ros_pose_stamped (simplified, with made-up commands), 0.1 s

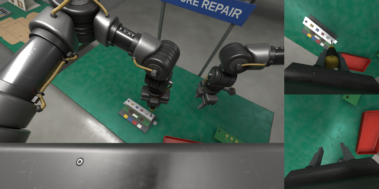R 400 -298 963, 0 0 -100, -100 0 0, 55. L 361 -53 1008, 0 0 -100, -18 -98 0, 33. Base. Head 0 60. Camera 117 0 1528, 50 0 -87, 0 -100 0
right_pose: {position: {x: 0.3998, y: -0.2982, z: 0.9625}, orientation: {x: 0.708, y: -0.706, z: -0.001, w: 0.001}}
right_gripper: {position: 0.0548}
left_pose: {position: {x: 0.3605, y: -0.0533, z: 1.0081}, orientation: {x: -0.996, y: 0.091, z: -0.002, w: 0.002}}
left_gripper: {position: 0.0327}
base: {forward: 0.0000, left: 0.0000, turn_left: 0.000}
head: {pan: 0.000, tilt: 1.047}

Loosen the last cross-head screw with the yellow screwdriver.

right_pose: {position: {x: 0.4000, y: -0.2981, z: 0.9627}, orientation: {x: 0.708, y: -0.706, z: -0.001, w: 0.001}}
left_pose: {position: {x: 0.3607, y: -0.0524, z: 1.0069}, orientation: {x: -0.988, y: -0.157, z: -0.001, w: -0.002}}
left_gripper: {position: 0.0000}
base: {forward: -0.0003, left: 0.0000, turn_left: 0.000}
